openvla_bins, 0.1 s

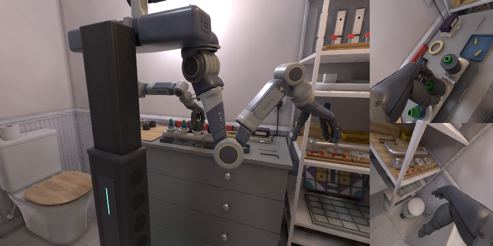R 426 50 633, 0 97 24, 100 0 2, 96, tips 15 -12 123, 21 106 124, 4 106 125, -13 107 122, -28 104 102. L 75 8 1090, 0 97 24, -74 16 -66, 45, tips 16 -14 124, 24 -75 126, 6 -75 125, -10 -41 64, -21 -40 58. Base. Camera 388, -1 -97 -24

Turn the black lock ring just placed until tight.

128 128 128 128 128 128 255 128 128 128 128 128 128 128 128 128 128 128 128 128 128 128 128 129 128 126 168 138 81 128 128 128 128 128 128 128 128 128 128 128 127 128 128 128 128 128 128
